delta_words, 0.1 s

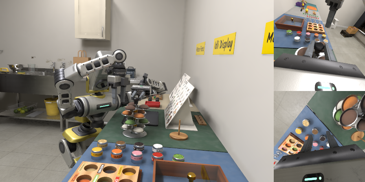R -78 220 968, 0 100 0, 59 0 81, 46. L 7 235 1118, -27 27 -92, -96 1 28, 33. Base. Camera 441, 1 17 98, 100 -4 0

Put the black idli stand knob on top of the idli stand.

L down 2 close 32 B500500500
